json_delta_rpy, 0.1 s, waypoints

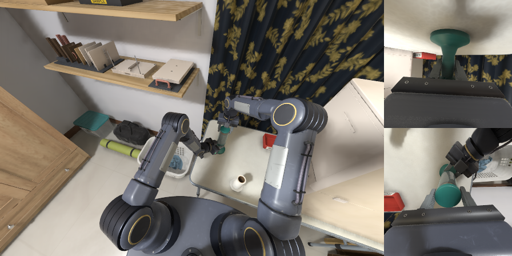R 570 -128 221, 0 0 -100, 14 99 0, 58. L 573 -130 62, 54 -71 -45, 80 60 0, 31. Base. Camera 51 9 842, 64 8 -77, 13 -99 0

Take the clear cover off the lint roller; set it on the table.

{"right": {"position": {"x": 0.0, "y": 0.0, "z": 20.0}, "rotation": {"roll": -0.3, "pitch": 0.0, "yaw": 0.4}, "grip": 0.48}, "left": {"position": {"x": -0.6, "y": 0.2, "z": -0.2}, "rotation": {"roll": -0.1, "pitch": 0.4, "yaw": 0.0}, "grip": 0.00}, "base": {"forward": 0.2, "left": -0.1, "turn_left": 0.0}}
